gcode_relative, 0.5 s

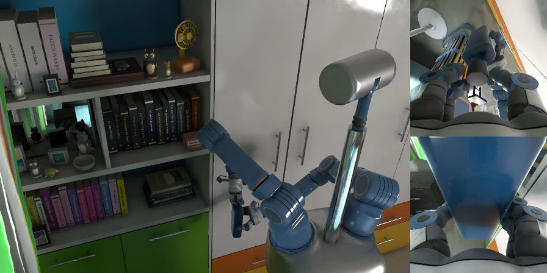R 411 192 21, 4 97 -26, 100 -4 1, 67, tips 0 -46 116, 16 43 117, -14 43 117. L 411 201 170, -9 -13 -99, 89 -45 -2, 35, tips 0 29 115, 11 -30 118, -23 -26 116. Camera -835 635 1315, 83 -19 -53, -22 -98 0

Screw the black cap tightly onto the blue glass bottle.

T1 G91 G1 X0.0 Y0.0 Z0.0 A0.0 B0.0 C0.0 S52.1
T1 M100 (middle) -1.1 -0.3 -0.2
T2 G91 G1 X-0.5 Y3.3 Z29.8 A1.6 B0.0 C12.2 S95.8
T2 M100 (thumb) 0.0 21.5 0.6
T2 M100 (index) 2.4 -19.8 0.3
T2 M100 (middle) 2.0 -20.4 0.7
